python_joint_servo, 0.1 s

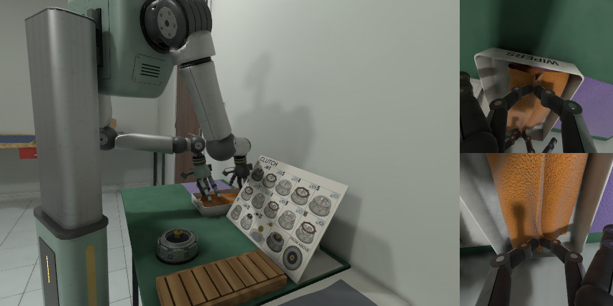R joints 20 7 -24 72 -25 -80 -14, 576 -144 58, 17 -11 -98, 48 88 -1, 0, tips 0 -5 142, 23 102 129, 0 12 146, -23 102 129. L joints -2 -1 -38 93 5 -81 -77, 405 -39 60, 13 -13 -98, 35 93 -8, 0, tips 0 4 142, 23 -102 129, 0 -13 146, -23 -102 130. Torso joints 940. Base. Camera -356 -706 458, 80 57 -19, 59 -81 7
right.servo_j([0.347, 0.118, -0.421, 1.255, -0.442, -1.394, -0.247])
right.gripper.move(0.000)
right.move_thumb(0.000, -0.005, 0.142)
right.move_index(0.023, 0.102, 0.129)
right.move_middle(0.000, 0.012, 0.146)
right.move_ring(-0.023, 0.102, 0.129)
left.servo_j([-0.029, -0.019, -0.665, 1.619, 0.082, -1.416, -1.347])
left.gripper.move(0.000)
left.move_thumb(0.000, 0.004, 0.142)
left.move_index(0.023, -0.102, 0.129)
left.move_middle(0.000, -0.013, 0.146)
left.move_ring(-0.023, -0.102, 0.130)
torso.move(0.940)
base.move(0.000, 0.000, 0.000)

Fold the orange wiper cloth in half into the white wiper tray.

right.servo_j([0.362, 0.102, -0.420, 1.221, -0.436, -1.381, -0.247])
right.move_thumb(0.000, -0.003, 0.142)
right.move_index(0.023, 0.103, 0.130)
right.move_middle(0.000, 0.006, 0.144)
left.servo_j([-0.004, -0.002, -0.685, 1.604, 0.087, -1.432, -1.340])
left.move_thumb(0.000, 0.002, 0.141)
left.move_index(0.023, -0.102, 0.130)
left.move_middle(0.000, -0.008, 0.144)
left.move_ring(-0.023, -0.103, 0.129)
